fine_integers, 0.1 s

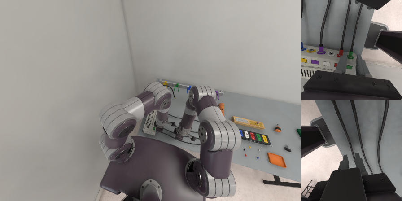R 291 -115 854, 0 1 -100, 99 -13 -1, 24. L 293 35 891, 0 0 -100, -100 -3 0, 28. Base. Camera 11 21 1687, 55 17 -82, 30 -96 0
29128,-11546,85416,-23518,-20714,-17,2411,29338,3490,89075,22494,-21925,0,2847,0,0,0

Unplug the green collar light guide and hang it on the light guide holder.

29171,-11577,83955,-23360,-20940,17,2464,29370,3453,87860,22493,-21921,-5,2847,0,2,1
